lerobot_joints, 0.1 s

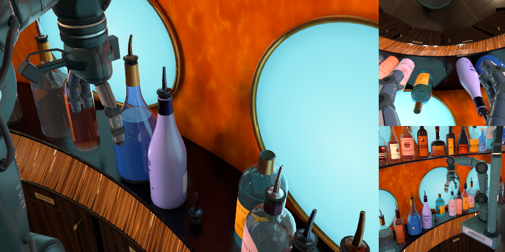R joints 32 -69 -7 93 0 93 -55, 366 65 372, 1 0 -100, -3 100 0, 95, tips 0 -56 123, 10 54 124, -10 54 124. Torso joints 924. Camera 173 -410 706, 49 65 -57, 80 -60 0
{"j1.pos": 32.2, "j2.pos": -69.0, "j3.pos": -6.8, "j4.pos": 92.6, "j5.pos": -0.3, "j6.pos": 93.4, "j7.pos": -54.6, "grip.pos": 90, "thumb_x.pos": 0.0, "thumb_y.pos": -55.6, "thumb_z.pos": 122.8, "index_x.pos": 9.7, "index_y.pos": 54.2, "index_z.pos": 123.8, "middle_x.pos": -9.7, "middle_y.pos": 54.2, "middle_z.pos": 123.8, "t1.pos": 924.3}

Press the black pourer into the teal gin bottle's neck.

{"j1.pos": 34.0, "j2.pos": -70.0, "j3.pos": -5.1, "j4.pos": 98.1, "j5.pos": -1.2, "j6.pos": 84.4, "j7.pos": -59.4, "grip.pos": 75, "thumb_x.pos": 0.0, "thumb_y.pos": -47.6, "thumb_z.pos": 121.8, "index_x.pos": 9.7, "index_y.pos": 44.2, "index_z.pos": 122.8, "middle_x.pos": -9.7, "middle_y.pos": 44.2, "middle_z.pos": 122.8, "t1.pos": 924.3}
